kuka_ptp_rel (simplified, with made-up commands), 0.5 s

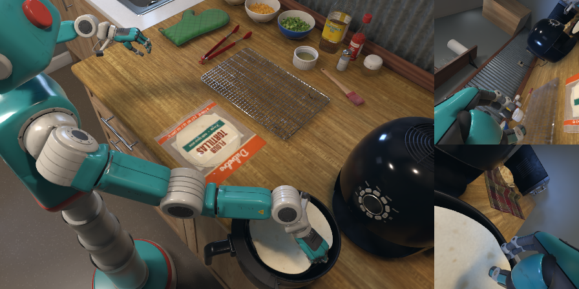R joints 46 37 33 39 -26 -60 40, 320 -533 119, 1 -8 -100, 14 -99 8, 11, tips 10 21 82, 16 41 83, 4 42 83, -6 27 41, -14 26 37. L joints 28 64 -28 110 98 -30 -31, 378 150 232, 40 -41 -82, -58 58 -57, 17, tips 10 -17 82, 16 -44 82, 4 -44 83, -7 -27 43, -14 -26 39. Torso joints 524. Camera -5 -561 855, 41 43 -81, 73 -68 1

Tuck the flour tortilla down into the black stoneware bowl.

R: PTP_REL {A1 -1.28, A2 -0.16, A3 0.21, A4 3.84, A5 0.53, A6 -1.19, A7 -1.67}
R: GRIP(14.5)
R: SET_thumb({thumb_x -0.1, thumb_y 1.6, thumb_z 0.2})
R: SET_index({index_x 0.6, index_y -1.6, index_z -0.2})
R: SET_middle({middle_x 0.1, middle_y -1.1, middle_z 0.3})
R: SET_ring({ring_x 0.1, ring_y 0.0, ring_z 1.1})
R: SET_little({little_x -0.8, little_y 0.5, little_z 1.3})
